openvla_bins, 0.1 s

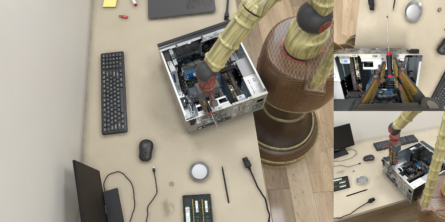R 175 -29 1484, 12 41 91, -93 36 -4, 22. Camera 1541, -12 -41 -90

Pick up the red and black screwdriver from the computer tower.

128 128 128 128 128 128 25
